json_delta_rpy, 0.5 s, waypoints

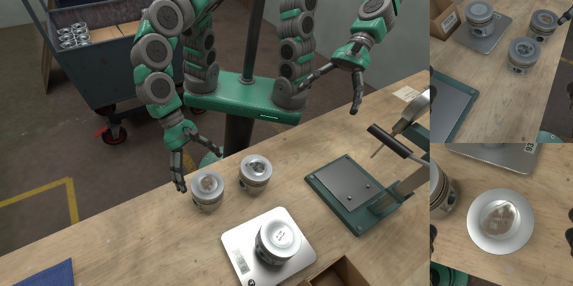R 632 -43 145, 27 52 -81, 89 -46 0, 126, tips 0 -75 146, 12 74 147, -12 74 147. L 397 258 276, 70 -31 -64, -41 -91 0, 126, tips 0 75 145, 12 -74 147, -12 -74 147. Camera 946 67 665, -62 -14 -77, -24 97 2

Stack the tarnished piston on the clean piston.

{"right": {"position": {"x": 1.5, "y": 4.2, "z": -14.8}, "rotation": {"roll": -0.1, "pitch": 0.4, "yaw": 0.6}, "thumb": {"thumb_x": 0.0, "thumb_y": 1.5, "thumb_z": 0.0}, "index": {"index_x": 0.0, "index_y": -0.9, "index_z": 0.1}, "middle": {"middle_x": 0.0, "middle_y": -0.9, "middle_z": 0.1}}, "left": {"position": {"x": 0.0, "y": -0.1, "z": 0.0}}}
